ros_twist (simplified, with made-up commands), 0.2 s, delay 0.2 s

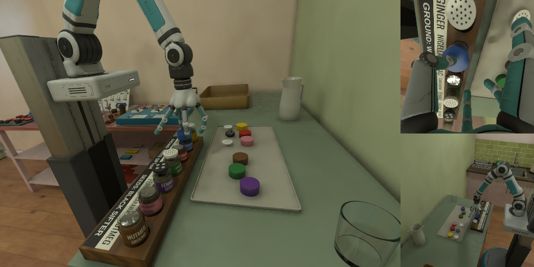R 476 -86 140, 1 0 -100, 70 -71 1, 76, tips 0 -46 146, 106 -34 134, 27 37 146, -27 37 146, -109 -35 133. Base. Camera 646 -690 390, -19 90 -40, 98 17 -9

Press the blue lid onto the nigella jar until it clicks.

twist: {linear: {x: -0.001, y: -0.002, z: -0.061}, angular: {x: 0.00, y: 0.00, z: 0.00}}
gripper: {position: 0.076}
thumb: {thumb_x: 0.000, thumb_y: 0.000, thumb_z: 0.000}
index: {index_x: 0.004, index_y: -0.003, index_z: -0.006}
middle: {middle_x: 0.000, middle_y: 0.000, middle_z: 0.000}
ring: {ring_x: 0.000, ring_y: 0.000, ring_z: 0.000}
little: {little_x: -0.006, little_y: -0.003, little_z: -0.007}
cmd_vel: {linear: {x: 0.000, y: 0.000}, angular: {z: 0.00}}
